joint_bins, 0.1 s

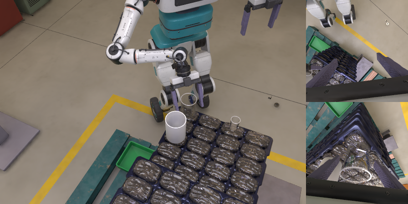R joints 51 41 -67 113 35 -83 65, 523 -173 649, 50 -1 -87, 2 100 0, 112. L joints 114 46 -87 108 -67 103 -115, 397 196 908, 0 0 -100, 0 100 0, 128. Torso joints 316. Camera 1215 -509 1641, -62 14 -78, 31 95 -7

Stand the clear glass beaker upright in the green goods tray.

128 128 128 128 128 128 128 143 128 128 128 128 128 128 128 255 128
